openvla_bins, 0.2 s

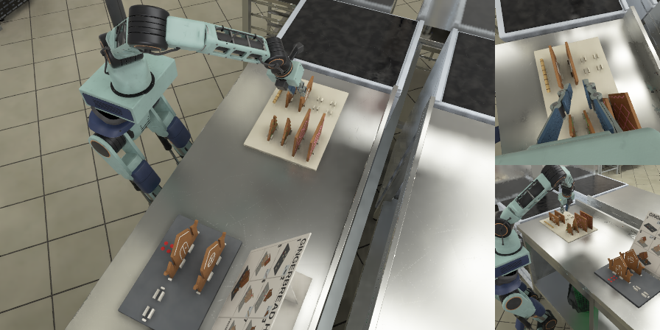R 171 -257 1340, 36 19 91, 88 27 -40, 28. Base. Camera 1092, 0 -57 -82

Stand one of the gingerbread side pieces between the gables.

143 111 147 138 114 131 51 128 128 128
